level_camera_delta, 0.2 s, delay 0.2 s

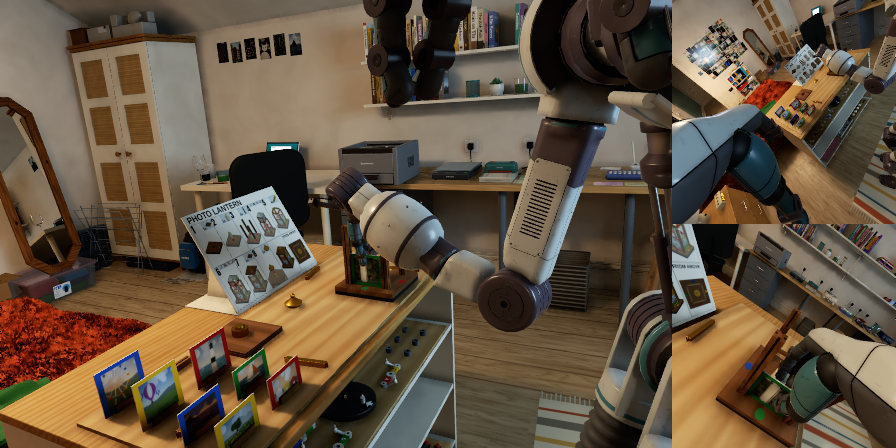R 44 446 1332, 2 100 8, 43 -8 90, 21, tips 21 37 153, 34 79 154, 9 79 154. L 95 -4 292, 0 100 0, 59 0 -81, 119, tips 22 14 152, 30 -130 154, 6 -130 154. Base. Camera 568, -2 25 97, 100 8 0

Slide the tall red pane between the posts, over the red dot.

R499417499500500500501t500499500i500500501m500500500 L500500500
